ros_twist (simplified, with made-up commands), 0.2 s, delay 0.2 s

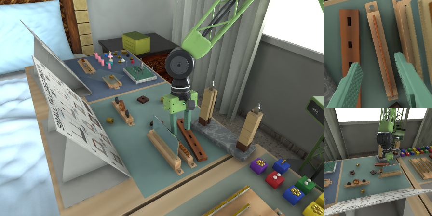R 844 132 79, -7 24 -97, 86 50 6, 49. Base. Camera 957 686 585, -6 -80 -59, -100 5 4

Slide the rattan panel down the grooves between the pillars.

twist: {linear: {x: 0.003, y: 0.002, z: -0.007}, angular: {x: 0.00, y: 0.00, z: 0.00}}
gripper: {position: 0.049}
cmd_vel: {linear: {x: 0.000, y: 0.000}, angular: {z: 0.00}}
